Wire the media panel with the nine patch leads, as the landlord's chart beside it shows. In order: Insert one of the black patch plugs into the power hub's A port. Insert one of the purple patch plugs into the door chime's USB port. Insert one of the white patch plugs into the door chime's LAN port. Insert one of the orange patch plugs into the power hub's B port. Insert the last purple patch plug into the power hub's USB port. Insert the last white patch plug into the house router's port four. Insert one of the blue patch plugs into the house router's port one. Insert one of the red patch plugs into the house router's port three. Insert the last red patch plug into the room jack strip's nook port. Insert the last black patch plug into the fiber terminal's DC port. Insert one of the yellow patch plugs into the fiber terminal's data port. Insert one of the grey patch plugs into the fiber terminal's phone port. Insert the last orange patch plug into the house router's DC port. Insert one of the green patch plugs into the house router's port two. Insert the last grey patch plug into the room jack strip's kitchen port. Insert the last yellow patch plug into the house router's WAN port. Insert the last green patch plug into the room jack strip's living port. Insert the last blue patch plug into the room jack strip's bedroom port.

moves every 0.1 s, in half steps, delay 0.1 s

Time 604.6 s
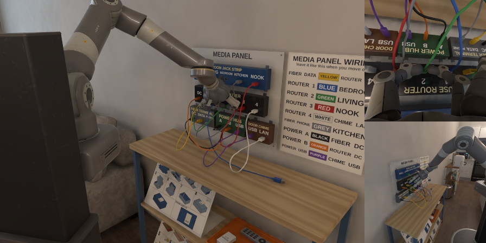C519 R548591557543572555424496565008t500482659i530624658m500514661r470626655e435488509

hold
hold
hold
hold
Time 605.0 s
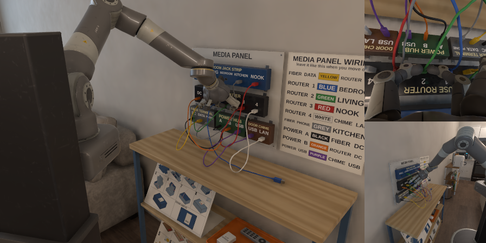C519 R548591557543572554424496565008t500482659i530625656m500514661r470626655e435488509

R504502505
R507502508
R509500512
R509500513
